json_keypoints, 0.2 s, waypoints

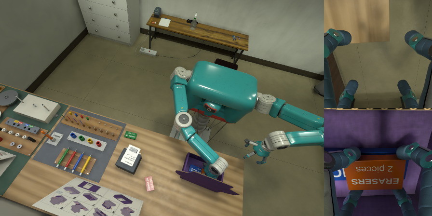R 502 93 37, 0 6 -100, 70 71 4, 61, tips 0 -37 123, 38 0 123, 0 37 123, -39 0 123. L 351 266 205, 1 0 -100, -72 -70 0, 86, tips 0 50 123, 50 0 123, 0 -50 123, -49 0 123. Base. Camera 793 -191 1077, -51 -11 -85, -34 94 8
{"right": {"points": [502.3, 86.0, 156.5, 473.7, 64.0, 35.2, 530.2, 121.3, 38.2], "thumb": [0.0, -36.6, 123.3], "index": [38.2, 0.0, 123.0], "middle": [0.0, 37.3, 122.9], "ring": [-38.8, 0.0, 122.7]}, "left": {"points": [350.4, 266.0, 325.1, 313.1, 228.8, 204.9, 389.3, 302.8, 205.2], "thumb": [0.0, 49.9, 123.1], "index": [49.6, 0.0, 123.0], "middle": [0.0, -49.8, 123.4], "ring": [-49.2, 0.0, 122.9]}, "base": [0.0, 0.0, 0.000]}

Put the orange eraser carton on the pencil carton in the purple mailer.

{"right": {"points": [502.8, 86.1, 152.1, 479.8, 69.4, 31.0, 525.7, 116.0, 33.5], "thumb": [0.0, -28.5, 121.7], "index": [26.0, 1.0, 120.8], "middle": [-2.0, 24.3, 119.9], "ring": [-25.9, 1.0, 119.8]}, "left": {"points": [350.1, 265.9, 325.0, 312.6, 228.5, 204.9, 389.2, 302.9, 205.2], "thumb": [0.0, 50.9, 123.1], "index": [50.5, 0.0, 122.9], "middle": [0.0, -50.8, 123.3], "ring": [-49.4, 0.0, 122.9]}, "base": [0.3, 0.0, 0.000]}
